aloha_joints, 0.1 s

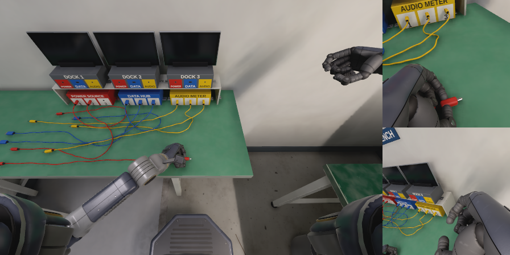R joints 78 88 -71 61 140 -87 -3, 480 -384 1142, -16 81 -56, 98 20 0, 11, tips 17 29 107, 18 66 108, 6 43 74, -10 40 66, -22 39 60. L joints 86 29 -128 115 8 -52 64, 383 25 798, 0 -50 -87, -100 -2 1, 1, tips 17 -35 106, 18 -57 108, 7 -44 69, -10 -40 62, -21 -40 56. Torso joints 559. Base. Head 0 54. Camera 106 -1 1411, 59 0 -81, 0 -100 0
[1.502, 0.503, -2.238, 2.009, 0.138, -0.905, 1.122, 0.01, 0.017, -0.035, 0.106, 0.018, -0.057, 0.108, 0.007, -0.044, 0.069, -0.010, -0.040, 0.062, -0.021, -0.040, 0.056, 1.362, 1.533, -1.232, 1.068, 2.436, -1.512, -0.046, 0.11, 0.017, 0.029, 0.107, 0.018, 0.066, 0.108, 0.006, 0.043, 0.074, -0.010, 0.040, 0.066, -0.022, 0.039, 0.060, 0.559, 0.000, 0.000, 0.000, 0.002, 0.942]

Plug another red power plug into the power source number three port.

[1.502, 0.503, -2.238, 2.010, 0.139, -0.905, 1.121, 0.00, 0.019, -0.046, 0.100, 0.020, -0.045, 0.101, 0.007, -0.044, 0.066, -0.010, -0.040, 0.059, -0.021, -0.040, 0.055, 1.362, 1.533, -1.232, 1.068, 2.436, -1.512, -0.046, 0.12, 0.018, 0.029, 0.107, 0.018, 0.065, 0.108, 0.006, 0.043, 0.075, -0.010, 0.040, 0.066, -0.021, 0.039, 0.060, 0.559, 0.000, 0.000, -0.001, -0.001, 0.940]
